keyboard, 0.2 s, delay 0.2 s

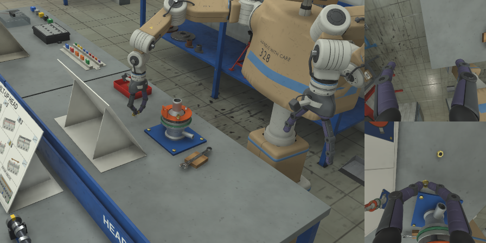R -127 893 1484, 0 100 0, 65 0 76, 8, tips 0 -12 146, 0 12 147. L 349 579 852, 0 100 0, -50 0 87, 126, tips 0 75 146, 0 -74 147. Base. Camera 961, 3 53 85, 100 -6 0

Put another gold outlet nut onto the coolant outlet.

R> d31 r29 s18 x8
